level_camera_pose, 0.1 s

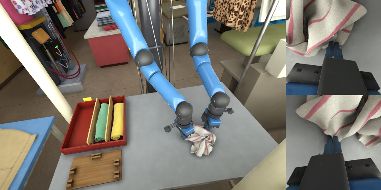R 145 694 414, 9 100 2, 47 -2 -88, 3. L 277 693 453, -8 100 1, 4 -1 100, 3. Base. Camera 708, -8 66 75, 99 12 0
R536673353509600502547498412003 L569673363492600501504499600003 B500500500

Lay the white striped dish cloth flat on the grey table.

R536672353508600503547499412005 L569672363492600502504499600005
